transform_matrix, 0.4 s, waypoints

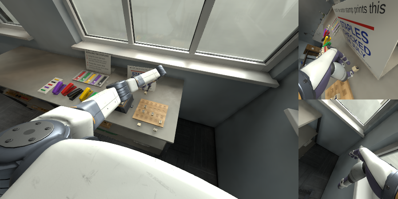R 346 -471 304, 0 0 -100, 100 0 0, 96, tips 15 -12 123, 21 106 124, 4 106 125, -13 107 122, -28 104 102. L 637 273 54, -17 0 -99, 0 -100 0, 12, tips 15 -28 124, 16 -65 125, 6 -44 74, -10 -40 66, -21 -39 59. Base. Head 22 53. Camera 119 28 675, 56 23 -80, 38 -93 0
right matrix: 0.000 1.000 0.000 0.346 1.000 0.000 0.000 -0.471 0.000 0.000 -1.000 0.304; gripper: 0.096; thumb: 0.015 -0.012 0.123; index: 0.021 0.106 0.124; middle: 0.004 0.106 0.125; ring: -0.013 0.107 0.122; little: -0.028 0.104 0.102
left matrix: 0.985 -0.001 -0.172 0.637 -0.001 -1.000 0.000 0.273 -0.172 0.000 -0.985 0.054; gripper: 0.012; thumb: 0.015 -0.028 0.124; index: 0.016 -0.065 0.125; middle: 0.006 -0.044 0.074; ring: -0.010 -0.040 0.066; little: -0.021 -0.039 0.059
base: 0.000 0.000 0.000
head: 0.386 0.926

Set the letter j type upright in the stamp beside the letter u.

left matrix: 0.985 -0.010 -0.171 0.637 -0.010 -1.000 0.001 0.273 -0.171 0.001 -0.985 0.021; index: 0.015 -0.065 0.125; middle: 0.006 -0.044 0.073; ring: -0.010 -0.040 0.065
